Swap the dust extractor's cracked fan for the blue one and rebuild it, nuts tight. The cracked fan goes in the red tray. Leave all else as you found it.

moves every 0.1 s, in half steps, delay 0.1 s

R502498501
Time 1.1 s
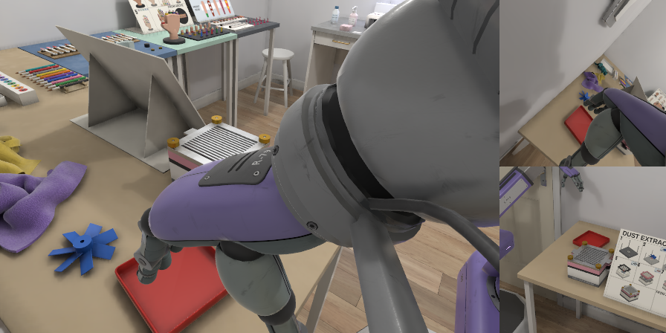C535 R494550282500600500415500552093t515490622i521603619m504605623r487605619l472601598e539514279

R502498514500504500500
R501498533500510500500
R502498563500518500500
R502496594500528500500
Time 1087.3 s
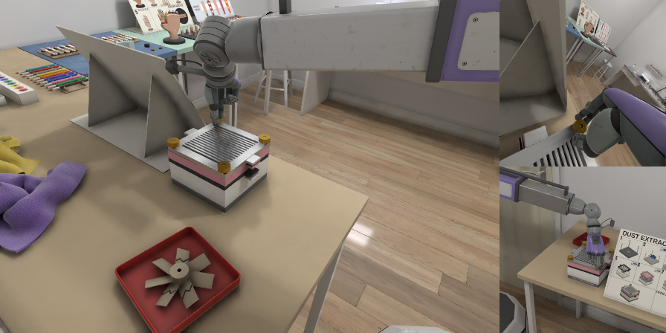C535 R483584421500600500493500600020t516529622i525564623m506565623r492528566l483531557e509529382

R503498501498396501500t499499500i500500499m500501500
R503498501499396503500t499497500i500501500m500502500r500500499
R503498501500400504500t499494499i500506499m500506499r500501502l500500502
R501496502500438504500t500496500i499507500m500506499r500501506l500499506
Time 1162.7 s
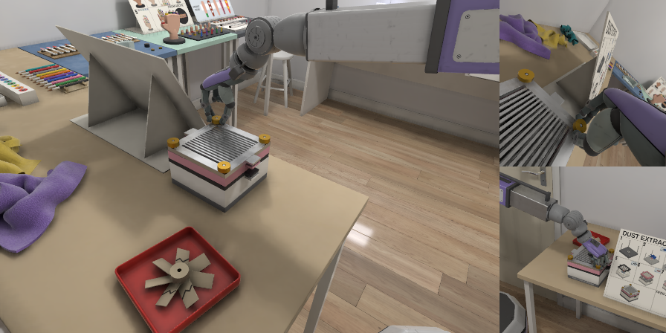C535 R483584420500600500414500551018t515532622i524564622m506566622r491531576l482531568e529529395

R501500502501502502500t503527488r500499496l502500496
R499500503500518500500r500499496l501499496
R498500501500536500500r500499496l501499496
R500500500502546499500r500499496l501500496
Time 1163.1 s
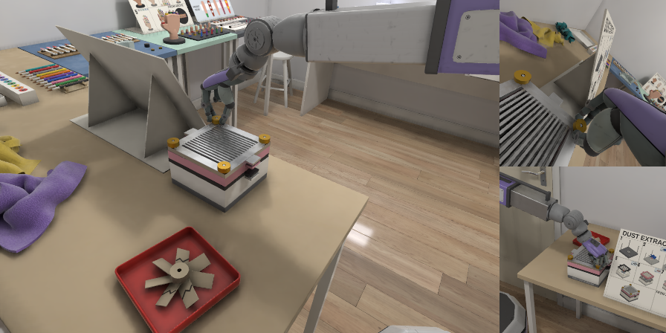C535 R483584420500600499418500558016t514533622i524563622m505564622r492530572l483530563e529529394

R501500502502546499500
R499500503501530502500t507526488r500499496l500500498
R502500503501512502500t508526488r500499496l500500498
R502500503
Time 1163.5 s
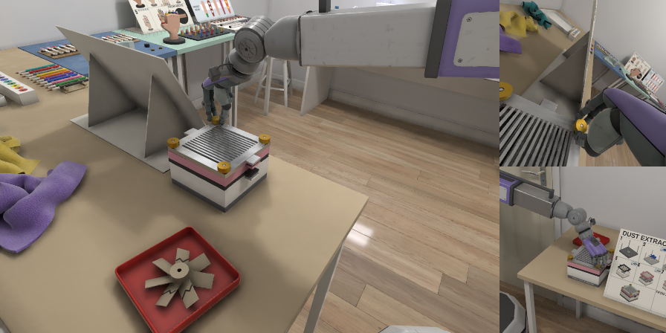C535 R483584420500600500436500577015t511533621i525562622m505565622r492528568l483530559e525529388

Rt509526488r500500496l500501499
R502500503500502500500
R502500503500514500500
R502500503500526500500
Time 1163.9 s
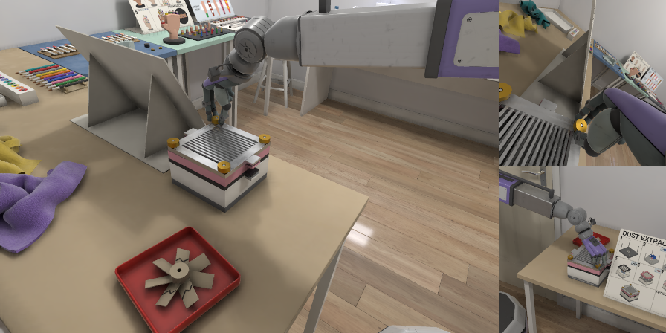C535 R483584420500600500437500578015t512533621i525562622m505565622r492528565l483531557e525529388

R502500503502532499500t509526488i497488497r500501497l501500500
R502500503502532499500
R502500503500522500500
R502500503500510500500
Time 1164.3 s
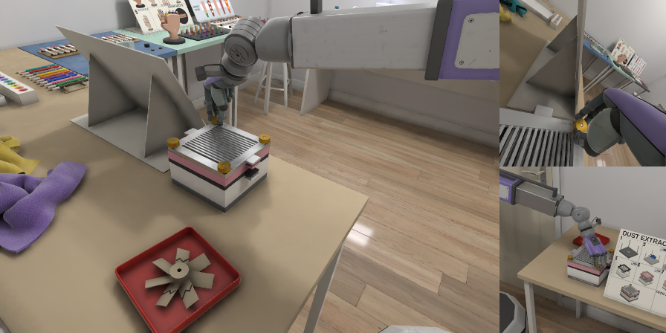C535 R483584420500600500455500590015t513533621i525563623m505565622r492529564l483531556e521529385

hold
hold
R502500503500518500500
R502500503500536500500t509526488i496487496
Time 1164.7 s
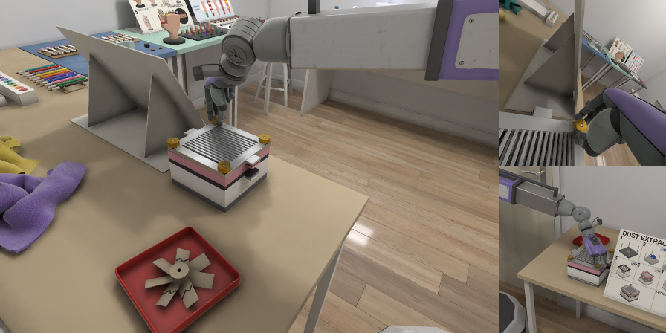C535 R483584420500600500460500592015t513533621i525562623m505565622r492529564l483531556e519529384

R502500503500544500500
R502500503500542500500
R504500502502528499500
hold
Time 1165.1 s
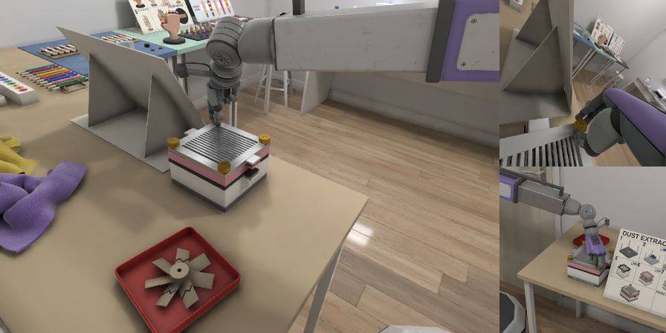C535 R483584420500600500484500599016t512533621i524563623m505565622r492529564l483531556e514529382

hold
hold
R505500504500518500500t510526488
R504500502500536500500
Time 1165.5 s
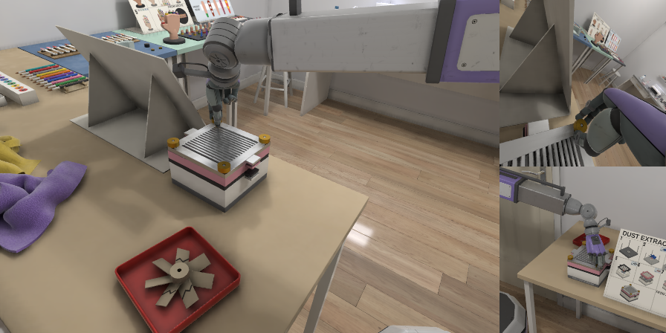C535 R483584420500600500491500600016t512533621i524563623m505565622r492529564l483531556e512530382

R504500502500544500500
R507500503500542500500t513527487
R507500503499528498500
Rt517527487i497486495
